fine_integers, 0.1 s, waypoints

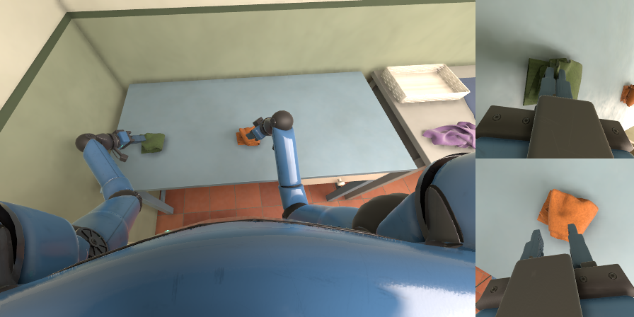R 545 -117 914, 41 32 -85, 61 -79 0, 40. L 605 421 849, 52 -46 -72, 6 -82 57, 5. Base. Camera 92 -6 1581, 44 -4 -90, -9 -100 0
54470,-11655,91354,-27138,-9220,-7631,4038,60485,42148,84911,24740,2887,6626,507,0,0,0

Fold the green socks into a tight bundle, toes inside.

54489,-11681,91380,-27087,-9409,-7609,4038,60341,42764,85111,24883,2776,6655,0,3,12,7
